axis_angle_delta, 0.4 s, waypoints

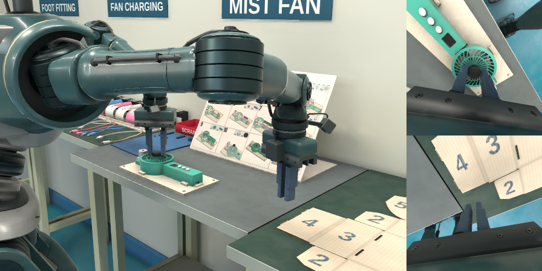R 439 -339 98, 0 0 -100, 3 -100 0, 10. L 366 142 66, -1 0 -100, -80 60 0, 27. Base. Camera -109 -980 452, 47 84 -27, 87 -49 0

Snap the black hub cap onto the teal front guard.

right position: 0.0 0.0 0.0
left position: -0.1 0.2 -1.2; rotation: -0.42 -0.90 0.09 0.1; gripper: 0.0
base: 0.0 0.0 0.0
